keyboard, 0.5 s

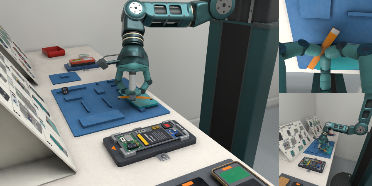R -20 327 715, -1 100 1, 0 -1 100, 5, tips 0 -17 136, 7 4 136, -7 4 136. Base. Camera 369, 0 40 92, 100 0 0

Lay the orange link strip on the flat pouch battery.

> d32 f1 s124 q20 l1 x5
